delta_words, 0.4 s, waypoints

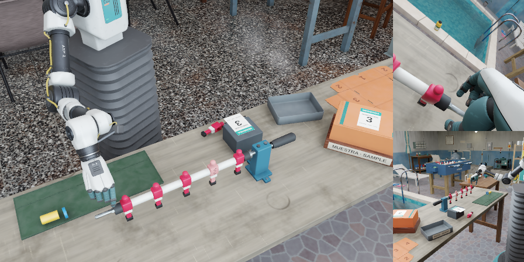R -279 896 708, 0 100 1, 46 1 -89, 28, tips 15 17 124, 15 77 125, 6 43 74, -10 41 66, -21 39 59. Base. Camera 1060, -1 67 74, 100 2 0

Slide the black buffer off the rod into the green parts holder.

R right 17 down 39 near 8 tipaway 0 close 8t500507499i500494500m500500500r500500500l500500500 B500500500
